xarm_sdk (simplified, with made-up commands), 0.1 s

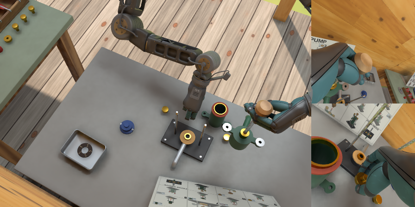R 472 74 78, 0 -10 -100, 100 -4 1, 28, tips 15 25 124, 24 69 126, 6 69 125, -10 42 56. L 579 231 434, -18 -93 -32, -97 13 19, 0, tips 15 -54 119, 23 -47 123, 5 -36 117, -10 -44 56. Base. Camera 984 139 1174, -41 -17 -90, -34 94 -3
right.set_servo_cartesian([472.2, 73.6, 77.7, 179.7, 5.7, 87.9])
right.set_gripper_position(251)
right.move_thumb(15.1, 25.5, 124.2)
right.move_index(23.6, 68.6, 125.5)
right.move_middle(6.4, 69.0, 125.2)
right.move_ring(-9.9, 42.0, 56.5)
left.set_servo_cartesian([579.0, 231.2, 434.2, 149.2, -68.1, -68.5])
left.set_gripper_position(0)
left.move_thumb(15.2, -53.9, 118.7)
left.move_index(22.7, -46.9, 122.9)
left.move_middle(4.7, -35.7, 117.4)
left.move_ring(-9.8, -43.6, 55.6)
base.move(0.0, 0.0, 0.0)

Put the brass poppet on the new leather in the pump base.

right.set_servo_cartesian([506.1, 92.4, 81.3, 179.6, 5.6, 87.9])
right.set_gripper_position(118)
right.move_thumb(15.5, 35.9, 122.0)
right.move_index(23.2, 63.2, 124.3)
right.move_middle(6.2, 64.5, 123.7)
right.move_ring(-9.9, 42.9, 55.6)
left.set_servo_cartesian([579.9, 232.2, 436.3, 150.1, -67.9, -69.3])
left.move_thumb(30.1, -84.3, 95.0)
left.move_index(16.7, -24.2, 108.2)
left.move_middle(3.6, -29.4, 111.7)
left.move_ring(-9.8, -43.5, 55.5)
base.move(0.0, 0.1, 0.0)
